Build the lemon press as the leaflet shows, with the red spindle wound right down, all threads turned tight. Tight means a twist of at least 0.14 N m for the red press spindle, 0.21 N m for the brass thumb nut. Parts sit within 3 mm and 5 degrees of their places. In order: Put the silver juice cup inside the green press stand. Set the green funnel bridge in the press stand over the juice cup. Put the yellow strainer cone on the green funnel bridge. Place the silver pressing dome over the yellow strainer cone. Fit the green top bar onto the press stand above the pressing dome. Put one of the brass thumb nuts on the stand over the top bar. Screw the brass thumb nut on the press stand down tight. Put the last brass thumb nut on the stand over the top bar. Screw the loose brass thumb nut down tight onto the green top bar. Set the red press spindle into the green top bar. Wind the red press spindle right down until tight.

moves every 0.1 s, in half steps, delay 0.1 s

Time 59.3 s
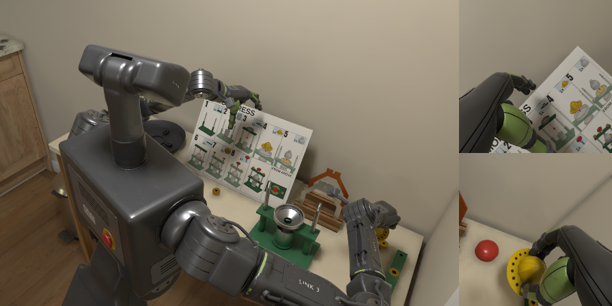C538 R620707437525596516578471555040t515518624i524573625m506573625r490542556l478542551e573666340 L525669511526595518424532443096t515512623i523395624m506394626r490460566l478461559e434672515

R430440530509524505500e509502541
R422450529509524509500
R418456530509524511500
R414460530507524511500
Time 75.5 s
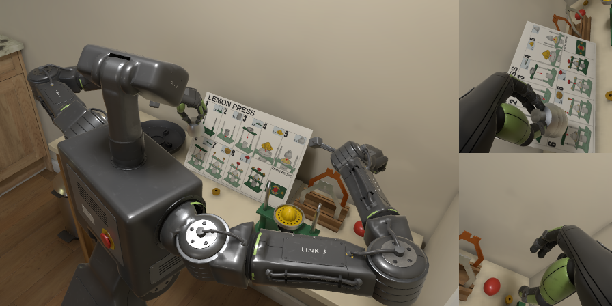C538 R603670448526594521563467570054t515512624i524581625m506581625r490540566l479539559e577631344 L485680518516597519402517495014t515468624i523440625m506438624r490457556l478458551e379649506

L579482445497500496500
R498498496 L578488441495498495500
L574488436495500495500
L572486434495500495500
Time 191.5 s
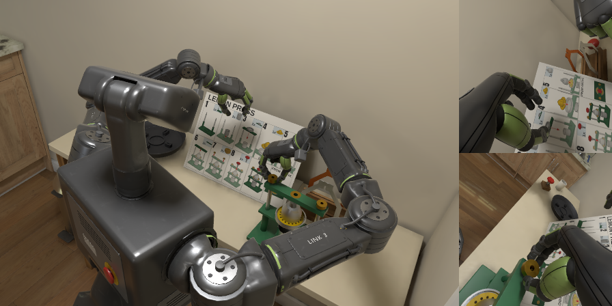C538 R545684458500600498418501557021t515528624i524564625m507563625r490543556l478542551e578639375 L518662506522595522403523499034t514478624i524429625m506429625r490460566l479461560e418658499

R496496500502584500500e507440461
R496496500502578500500
R496496500500576500500t503517495i499492498
R496496500500574500500
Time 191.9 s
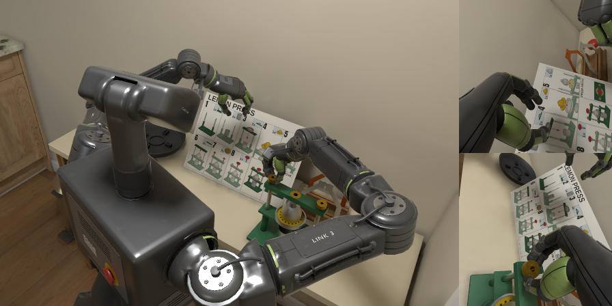C538 R545684457500600499467501594021t514527624i524563625m507563625r490543556l478542551e580626366 L518662506522595522403523499034t514478624i524429625m506429625r490460566l479461560e418658499

R496496500502574500500
R496496500502580500500e489494523
R496496500500590500500e497540540
R496496500500602500500e487540561
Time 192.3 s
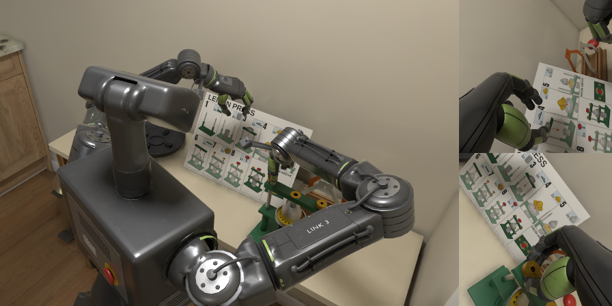C538 R545684457500600499523501597021t513527624i524563625m507563625r490543556l478542551e577618367 L518662506522595522403523499034t514478624i524429625m506429625r490460566l479461560e418658499

R496496500500612500500
R496496500500616500500t506518495i498493498e445486588
R496496500500618498500
R496496500498618498500e429490588
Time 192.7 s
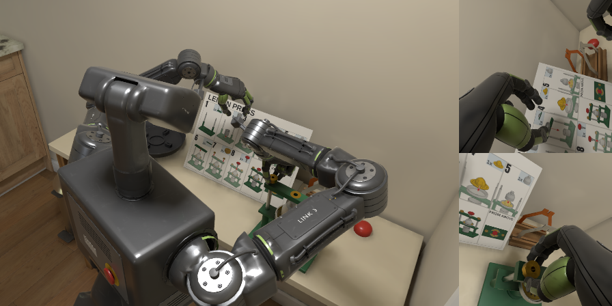C538 R545684457499600500586501551021t513527624i523563625m507563625r490543556l478542551e571621382 L518662506522595522403523499034t514478624i524429625m506429625r490460566l479461560e418658499

R496496500498620500500
R496496500500620500500
R494496499500620500500m499492497
R494496499498606500500e442518551
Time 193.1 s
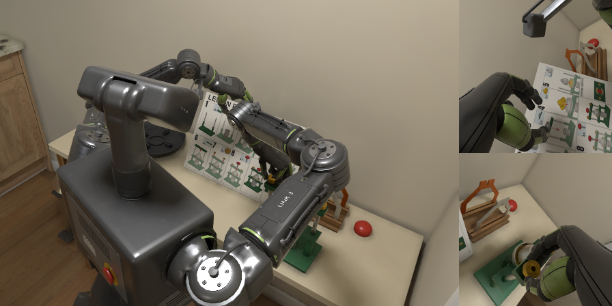C538 R545684457500600500594500467021t513528624i523564625m507564626r490543556l478542551e557622398 L518662506522595522403523499034t514478624i524429625m506429625r490460566l479461560e418658499

R494496497498566500500t507516495i499491497m500491496
R496496498
Rt505514496m500490496
hold
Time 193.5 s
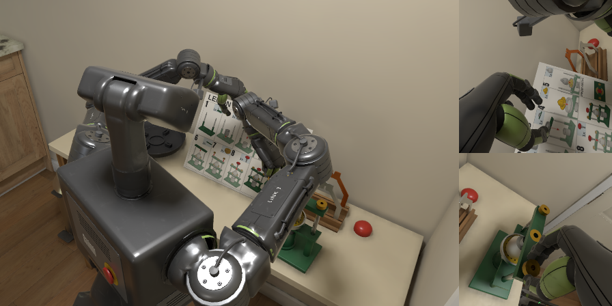C538 R545684457501600500574499433021t516529624i523565626m506565626r490543556l478542551e550625404 L518662506522595522403523499034t514478624i524429625m506429625r490460566l479461560e418658499

Rt503510498i499493498m500493498
Rt501503499i500498499m500498499
R496496500500496502500t500499500i500502500m500502500
R496496500500492502500t500497500i500504500m500504500
R498498498500478502500t500496500i500504500m500503500
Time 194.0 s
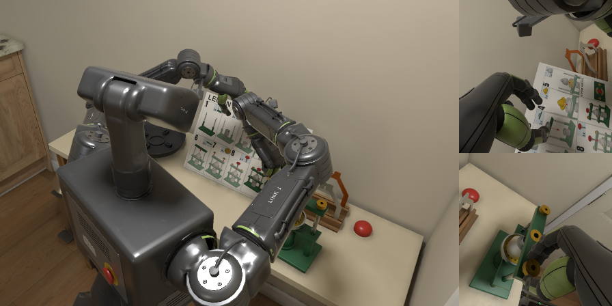C538 R545684457501600500575499434024t515528624i524567626m506567626r490543556l478542551e550625404 L518662506522595522403523499034t514478624i524429625m506429625r490460566l479461560e418658499

R498498496500440502500t500497500i500502500e529496477
R499498494500402500500e543480459
R499496494500384498500
R499496494498382498500m501500499
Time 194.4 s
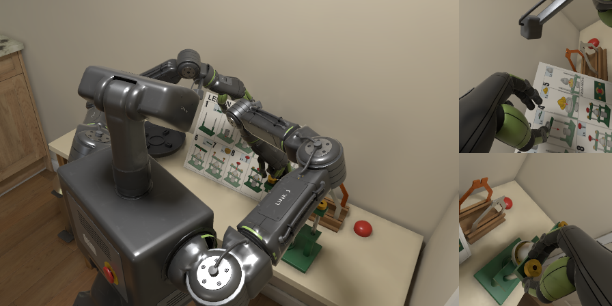C538 R545684458500600500598500480030t515525624i524570626m506570626r490543556l478542551e556622399 L518662506522595522403523499034t514478624i524429625m506429625r490460566l479461560e418658499

R498498496498382500500m500501499
R500500498498382502500r500499502l500499501
R500498498500382502500r500498506l501498506e563514413
R500498496500384500500t500499500r500498504l500499504
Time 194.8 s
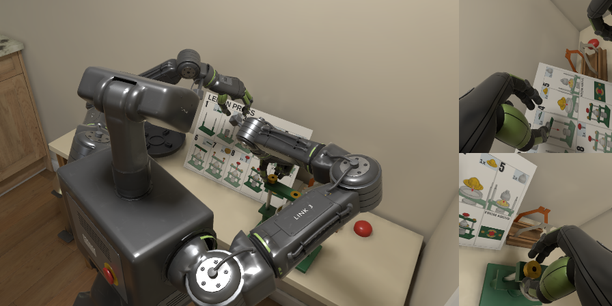C538 R545684458500600499578501562030t515525624i524570626m506570625r490542557l478541552e569620384 L518662506522595522403523499034t514478624i524429625m506429625r490460566l479461560e419658499

R500498496500394500500r500497504l500499503
R500500498500404502500r500499505l500500502e531526445
R500500500500412502500
R502498500500418502500l500500502
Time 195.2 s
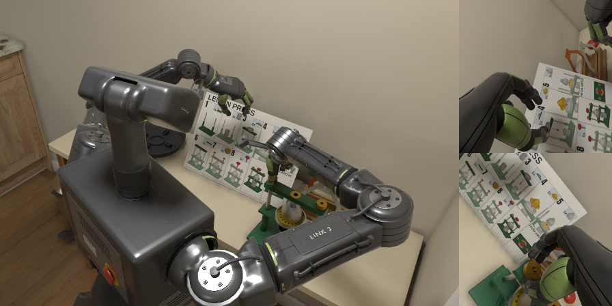C538 R545684457500600499513501599031t515524624i524570626m506570625r490540563l478540556e578625368 L518662506522595522403523499034t514478624i524429625m506429625r490460566l479461560e418658499

R502500498500422502500r500500502l500500502
R500498500500420500500r500500501e507564507
R500498500502416500500e501592524
R498498498500410500500t499501501e486606547
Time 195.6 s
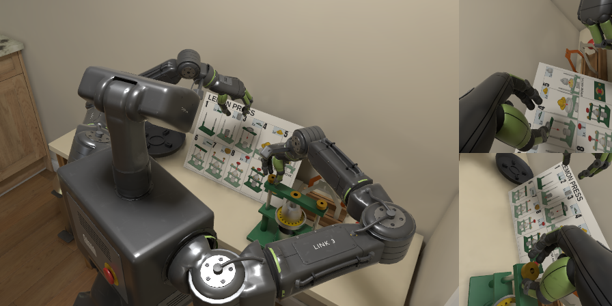C538 R545684458500600499456501590033t516523624i524570626m506570625r490540566l478540559e581634366 L518662506522595522403523499034t514478624i524429625m506429625r490460566l479461560e418658499

R500498498500402500500l501499501e472584565 Le502500500
R498502498500394500500t499502500
R497502496500420500500
R494494497500464500500
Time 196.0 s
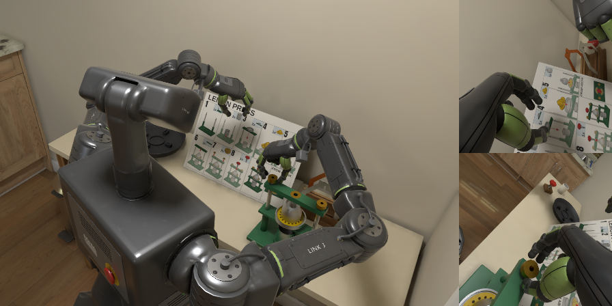C538 R545684458499600500408500539032t515523625i524570626m506570625r490540566l479539560e576650378 L518662506522595522403523499034t514478624i524429625m506429625r490460566l479461560e418658499

hold
hold
Rt501503500
hold
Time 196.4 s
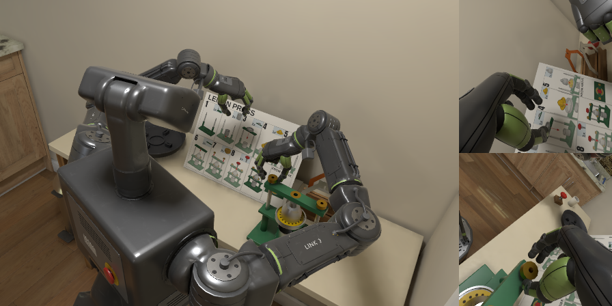C538 R544684458500600500405500532033t514523625i524570626m506570625r490540566l479539560e574650381 L518662506522595522403523499034t514478624i524429625m506429625r490460566l479461560e418658499

R500498496t501502499
R505500495
R507500493t501502499
Rt501502500
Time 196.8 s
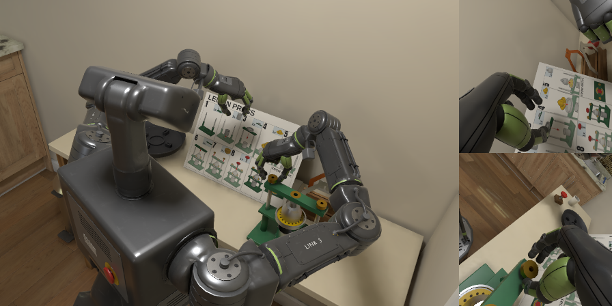C538 R545684458500600499405500532031t515524624i524570626m506570625r490540566l479539560e574650381 L518662506522595522403523499034t514478624i524429625m506429625r490460566l479461560e418658499

Rt500500501
Rt500499501
hold
Rt500506500i500494500m500495500
hold
Rt500506500i500494500
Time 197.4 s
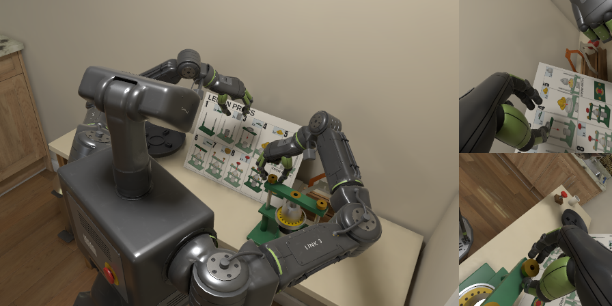C538 R545684458500600499405500532029t515525625i524569626m506569625r490540566l479539560e574650381 L518662506522595522403523499034t514478624i524429625m506429625r490460566l479461560e418658499

Rt500500499i500499499m500495500
Rt500506498i499496498m500499499
Rt501513496i499492498m500497498r500500498l500500498
Rt501519494i499490497m500494497r500500497
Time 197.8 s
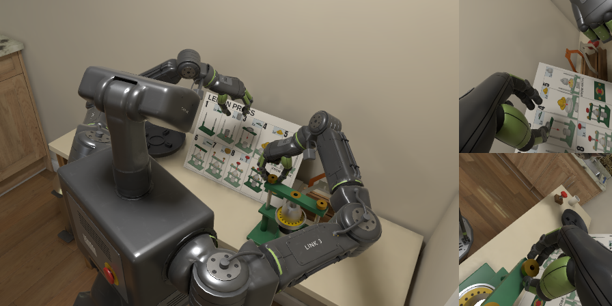C538 R545684458500600499405500532023t515527624i524566625m506565625r490540566l479539560e574650381 L518662506522595522403523499034t514478624i524429625m506429625r490460566l479461560e418658499

Ri499490498l501500497
R498498496500512500500r500500497
R498498496500554498500t502517495r500500497l501501497
R498496498500592498500i498490497r500500497
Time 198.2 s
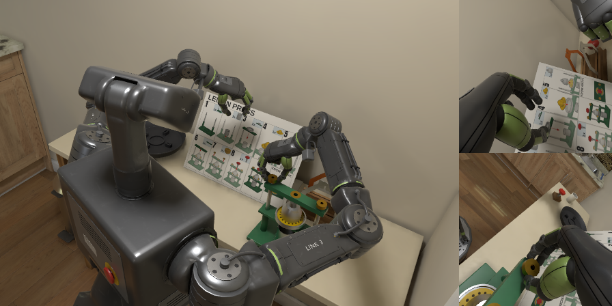C538 R545684458500600499408501539021t514529624i525565626m506564624r490540562l479539556e575650380 L518662506522595522403523499034t514478624i524429625m506429625r490460566l479461560e418658499

R498496496502600500500e530482437
R498496498502594500500t504512497i498493498m500497499r500500497l500500498
R496496498502590500500t505513497l500500498
R496496498502590500500t505515496i498492498m500496499l500500498e506484487 Le502502500
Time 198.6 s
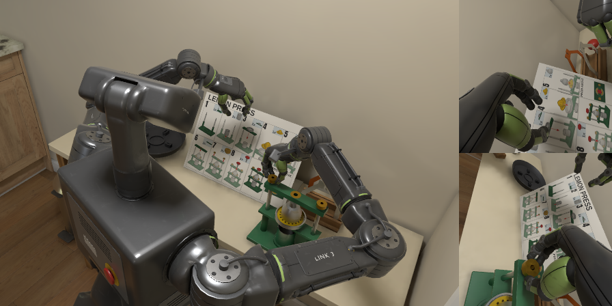C538 R546685457501600499456502590021t513529624i524565625m506564624r491540559l479540553e581647368 L518662506522595522403523499034t514478624i524429625m506429625r490460566l479461560e418658499

R496496498500592502500t505518495i498491497m500495498r499501498l500501498
R496496498500596502500
R496496500500600500500
R496496500500606498500r500502499l500501499
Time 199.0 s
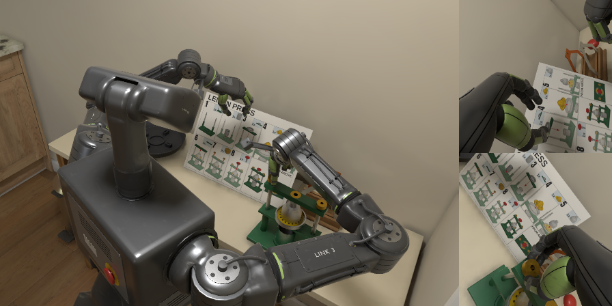C538 R546685457500600499523501597021t514529624i524565625m506564624r490540557l479541551e581643367 L518662506522595522403523499034t514478624i524429625m506429625r490460566l479461560e418658499

R496496500500614498500
R494496499500618500500e447468592
R494498501498618500500e433428593
R496498502498618498500t507518495r500501500e419402585
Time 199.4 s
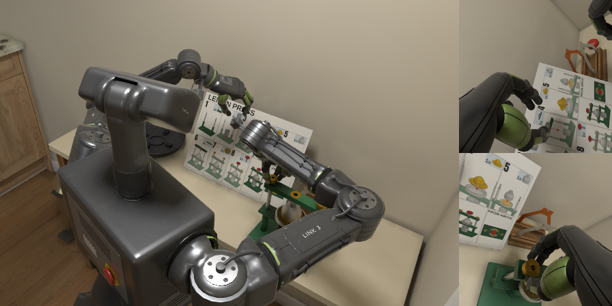C538 R545685457499600499587501550021t513529624i524565625m506564624r490542556l478542551e574639383 L518662506522595522403523499034t514478624i524429625m506429625r490460566l479461560e418658499

R496496500498620498500e414424578
R498496500500622500500
R498496500500620500500e432504562
R500496500498590500500e444496544
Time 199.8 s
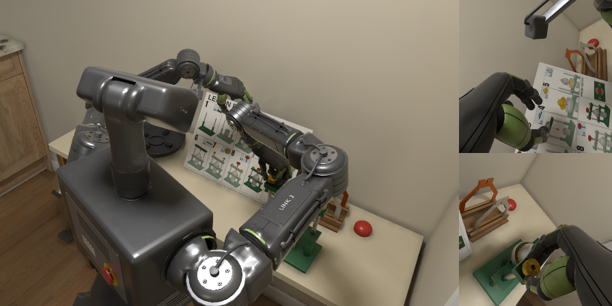C538 R545684457500600500594500466021t513530624i524566625m506565625r490543556l478542551e558626398 L517662506522595522403523499034t514478624i524429625m506429625r490460566l479461560e418658499

R500496500498542500500
R500494498500512500500
Rt508517495i499489497m500493497
hold
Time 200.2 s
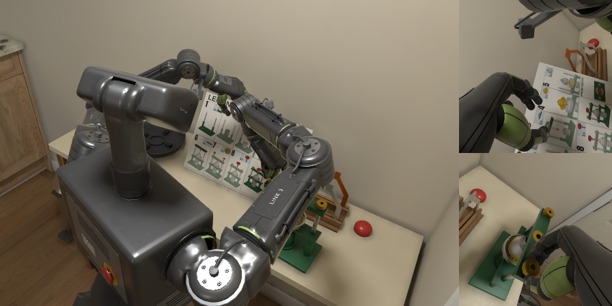C538 R545684457501600499580499440021t514530624i524566625m506565625r490543556l478542551e552626404 L518662506522595522403523499034t514478624i524429625m506429625r490460566l479461560e419658499

R500496500t507516496m500493498
Rt503508498i499495499m500497499
R500496500500498502500t499500500i499500500m500501500
R500496500500494502500t500498500i499502500m500503500
R500496498500490502500t500496500i500504500m500504500
R498498496498460500500t501497500m500502500
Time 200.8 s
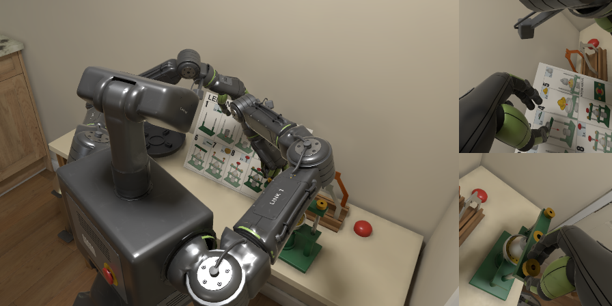C538 R545684457500600500581499441024t513528624i524568626m506567625r490543556l478542551e552625403 L518662506522595522403523499034t514478624i524429625m506429625r490460566l479461560e419658499

R499498494500418500500i500501500e540496467
R499496492500390500500
R501496492500382500500
R501498494500382500500t500499500r500499502l500499502
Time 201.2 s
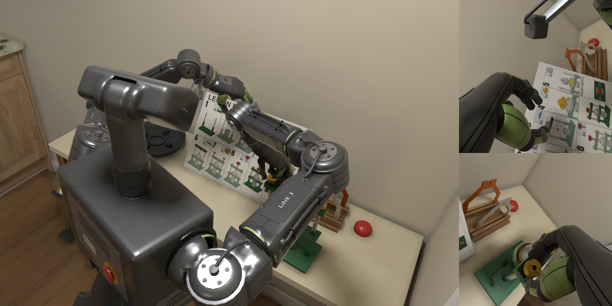C538 R545684457500600500599500489029t514525624i524570626m506569625r490543556l478542551e560624396 L518662506522595522403523499034t514478624i524429625m506429625r490460566l479461560e418658499

R500498498500382500500t501499500r500497504l500499503e560494419
R500498498500382500500r500498506l501498506
R500498498498382500500t501499500r500499504l500500504
R500500498498392500500m500501500l500500502e543524425
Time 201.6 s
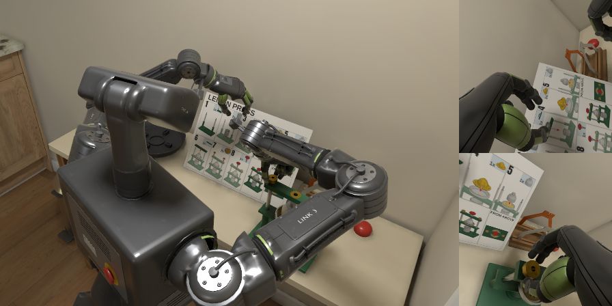C538 R545684457500600500572500570030t515525624i524570626m506569625r490540560l478540554e573623379 L518662506522595522403523499034t514478624i524429625m506429625r490460566l479461560e418658499

R502498498500404502500r500500502l500500502
R500498498500412502500
R500498500500418502500r500500502
R500498500500420502500r500500502l500500502
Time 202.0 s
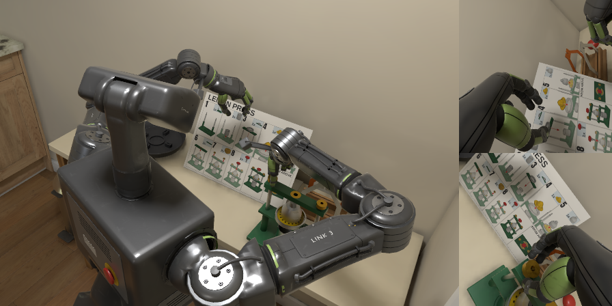C538 R545684457501600499506501600031t515524624i524570626m506570625r490540563l478540557e580628366 L518662506522595522403523499034t514478624i524429625m506429625r490460566l479461560e418658499

R502498500500422502500r500500502
R500498500500416500500e499580526
R498498500502410500500l501499501e486608549
R500502496500402500500e472592563
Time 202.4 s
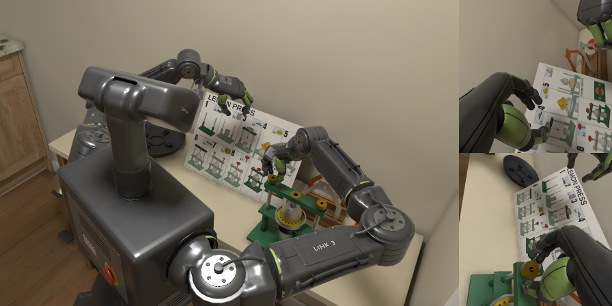C538 R545684458500600499449501586032t515523624i524570626m506570625r490540565l478540559e581639367 L518662506522595522403523499034t514478624i524429625m506429625r490460566l479461560e418658499

R500502496500392500500
R494500497500400500500
R494494497502442500500
R498496496500482498500
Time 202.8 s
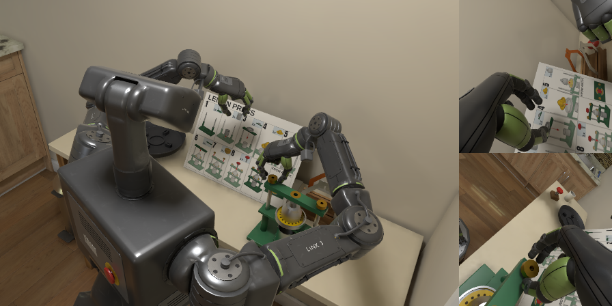C538 R545684458499600499405499530032t515523624i524570626m506570625r490540566l479539560e574651382 L518662506522595522403523499034t514478624i524429625m506429625r490460566l479461560e418658499

hold
hold
hold
R502500498
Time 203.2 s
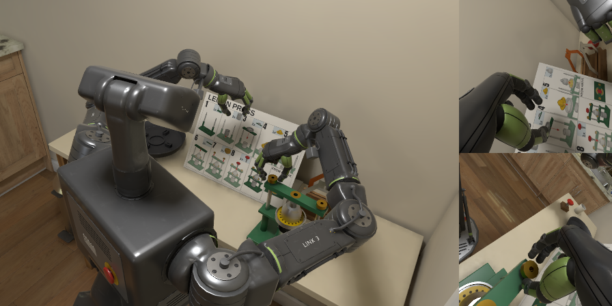C538 R545684458500600499402500522032t515523624i524570626m506570625r490540566l479539560e573650384 L518662506522595522403523499034t514478624i524429625m506429625r490460566l479461560e418658499

R502502496
R503502494
hold
hold
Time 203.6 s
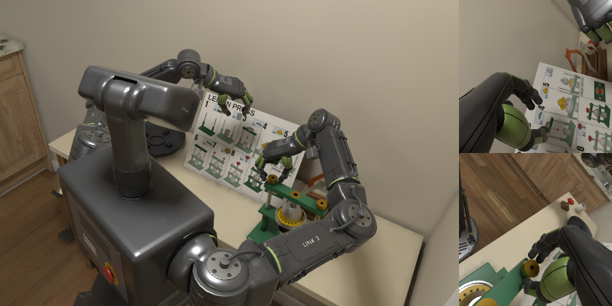C538 R545685458500600499403500522031t515523624i524570626m506570625r490540566l479539560e573650383 L518662506522595522403523499034t514478624i524429625m506429625r490460566l479461560e418658499

hold
Rt500505500i500494500m500496500
hold
Rt500505500i500494500m500496501
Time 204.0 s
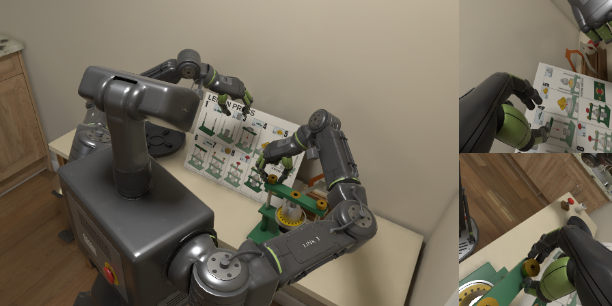C538 R545685458500600499403500522027t515526624i524567626m506568625r490540566l479539560e573650383 L518662506522595522403523499034t514478624i524429625m506429625r490460566l479461560e418658499

Rt500499500i500499500m500496501
Rt500501500i500497499m500498500
Rt500508498i499494498m500498498l500500499
Rt501515496i499491497m500496497r500500497l500500497
Rt502519494i498490497m500494497
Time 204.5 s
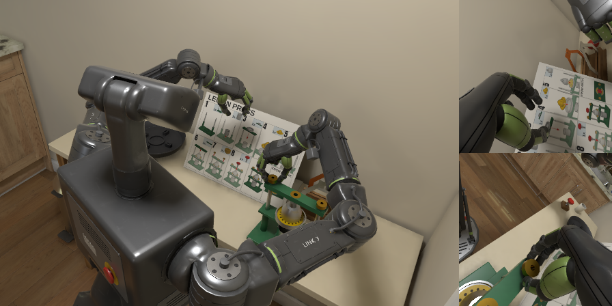C538 R545685458500600499403500522023t515527624i524565626m506564625r490540566l479539559e573650383 L518662506522595522403523499034t514478624i524429625m506429625r490460566l479461560e418658499

R500498496500508500500t502515496i499491498m500496499r500500497l501500497
R500498496500548500500t502511497i499492498m500497499r500500497l501501497
R500496498500590498500
R498496496502604498500r500500497l500500498e537490426
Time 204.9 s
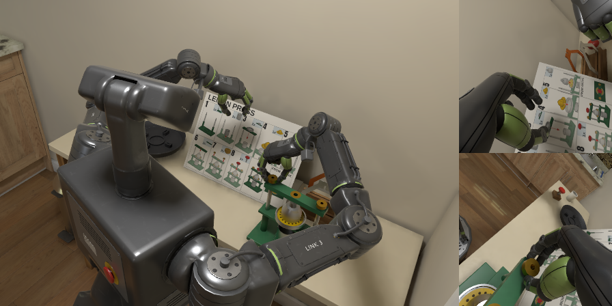C538 R546685458501600499410501545021t514528624i525565626m506564624r491540561l479540555e575651380 L518662506522595522403523499034t514478624i524429625m506429625r490460566l479461560e418658499

R498496496502598500500m500498499r500500497l500500498
R498496498502594502500t503513496i498491497m500497499l500500498
R498498498502592502500t504515496i498490497m500496499r499501498l500501498
R498498498500590500500t504517495i498490497m500495498e503486494 Le502500500
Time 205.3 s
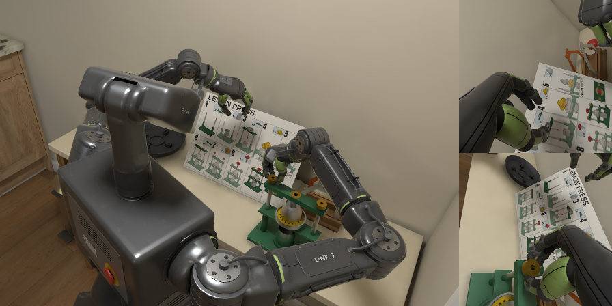C538 R546685457501600499462501593021t514528624i524565625m506564624r491540558l479540553e581648367 L518662506522595522403523499034t514478624i524429625m506429625r490460566l479461560e418658499

R498496498500592500500r500501499l500501499
R496496498500598500500i498490497r500501499l500501499
R496496498500604500500m500496499
R496496500500612500500
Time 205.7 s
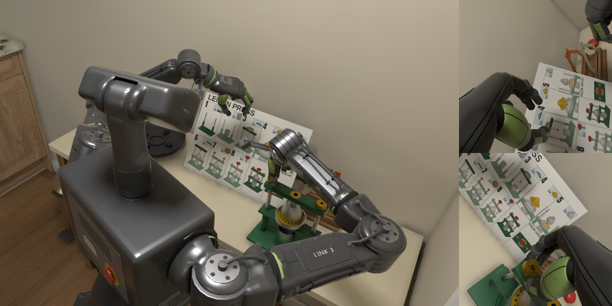C538 R546685457500600499530501595021t514528624i524565625m506563624r490541557l478541551e581645368 L518662506522595522403523499034t514478624i524429625m506429625r490460566l479461560e418658499

R498496500500616498500t505517495r500501499
R496496500500618498500e442460594
R496498500498618500500e433418587
R498498500498618500500e422402579
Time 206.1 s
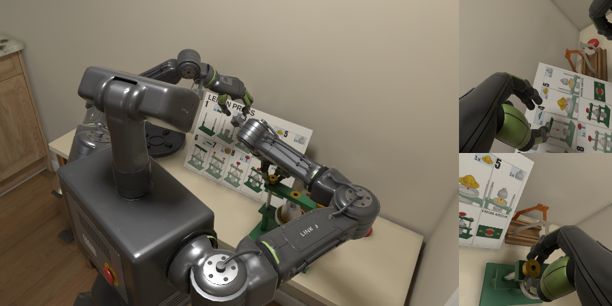C538 R545685457500600500591500542021t513528624i524564625m506564625r490542556l478541551e572640385 L518662506522595522403523499034t514478624i524429625m506429625r490460566l479461560e418658499

R500496498498620498500e421440573
R500496498498620498500e428482564
R498496498498594500500t507517495r499501500e444494546
R498494498500548500500
